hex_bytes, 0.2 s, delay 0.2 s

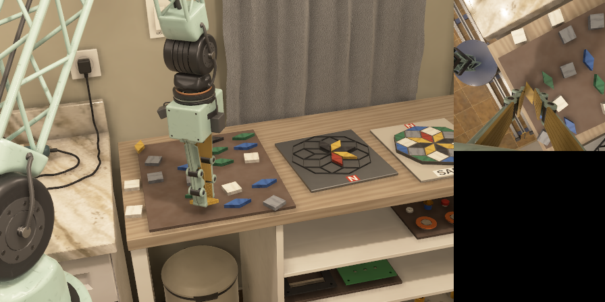R -98 734 1159, 0 100 0, 39 0 92, 25. Camera 792, -3 48 88, 100 6 0

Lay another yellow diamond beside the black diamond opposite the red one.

70AA0C7C28098008A4E26
